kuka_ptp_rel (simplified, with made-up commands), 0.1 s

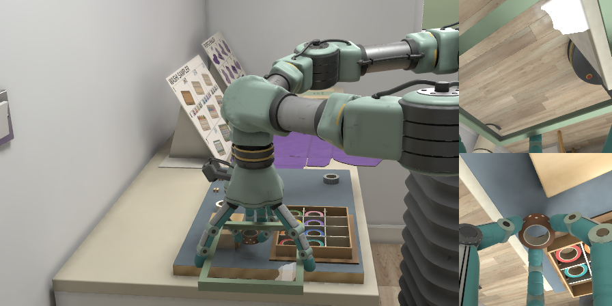R joints 89 -7 -100 57 -116 97 5, 551 96 76, 0 0 -100, -87 -49 0, 34, tips 0 -23 146, 22 13 146, -22 13 146. L joints 94 45 -95 92 -121 106 -83, 537 279 134, 0 0 -100, -10 -100 0, 142, tips 0 92 139, 82 -48 138, -83 -48 138. Torso joints 344. Base. Camera 529 1103 578, 5 -95 -32, -100 -4 -4

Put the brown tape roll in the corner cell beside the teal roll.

R: PTP_REL {A1 0.35, A2 1.49, A3 0.31, A4 5.82, A5 -0.72, A6 0.09, A7 4.31}
R: GRIP(18.9)
